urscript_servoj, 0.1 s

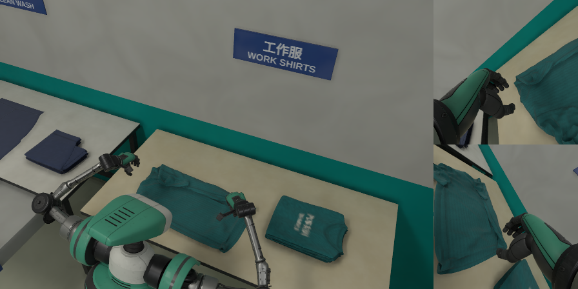R joints 79 79 -34 122 98 -67 -5, 501 -231 1023, 27 8 -96, 67 70 24, 42, tips 15 18 125, 21 75 125, 4 75 125, -13 75 121, -28 78 109. L joints 70 83 -23 128 71 -80 41, 509 308 1024, 24 1 -97, -97 -1 -24, 42, tips 15 -19 124, 21 -75 125, 4 -76 125, -13 -76 121, -28 -78 109. Torso joints 134. Base. Camera -530 -624 2336, 69 32 -65, 44 -90 2
servoj([1.3868, 1.3819, -0.5927, 2.1226, 1.7123, -1.1622, -0.0896]) # right
rq_move(143) # right
set_thumb([0.015, 0.018, 0.125]) # right
set_index([0.021, 0.075, 0.125]) # right
set_middle([0.004, 0.075, 0.125]) # right
set_ring([-0.013, 0.075, 0.121]) # right
set_little([-0.028, 0.078, 0.109]) # right
servoj([1.2292, 1.4411, -0.4091, 2.2267, 1.2430, -1.3931, 0.7241]) # left
rq_move(144) # left
set_thumb([0.015, -0.019, 0.124]) # left
set_index([0.021, -0.075, 0.125]) # left
set_middle([0.004, -0.076, 0.125]) # left
set_ring([-0.013, -0.076, 0.121]) # left
set_little([-0.028, -0.078, 0.109]) # left
set_torso([0.134])
set_base([0.000, 0.000, 0.0000])

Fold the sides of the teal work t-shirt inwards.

servoj([1.3871, 1.3695, -0.5979, 2.1108, 1.7046, -1.1669, -0.0932]) # right
set_thumb([0.015, 0.018, 0.124]) # right
set_middle([0.004, 0.076, 0.125]) # right
set_little([-0.028, 0.077, 0.109]) # right
servoj([1.2330, 1.4205, -0.4160, 2.2165, 1.2292, -1.4039, 0.7192]) # left
set_thumb([0.015, -0.018, 0.124]) # left
set_index([0.021, -0.076, 0.126]) # left
set_base([-0.032, 0.002, -0.0003])
